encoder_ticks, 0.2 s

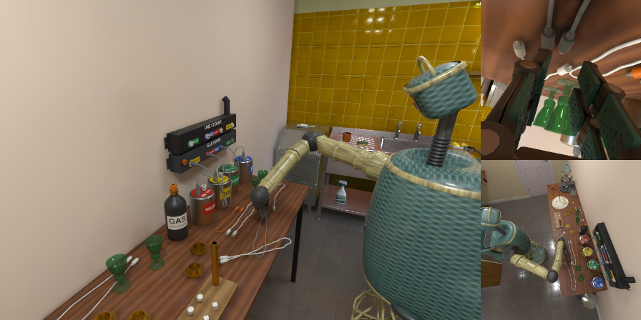R joints 96 35 67 113 -117 -112 150, 693 -230 77, 21 -72 -67, 96 29 -1, 30. Torso joints 684. Base. Camera 256 916 804, 42 -84 -35, -89 -45 1
3137,2451,2805,3337,721,769,3757,30,684,0,0,2048

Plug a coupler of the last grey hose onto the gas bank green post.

3158,2457,2769,3331,722,804,3753,30,684,0,0,2048
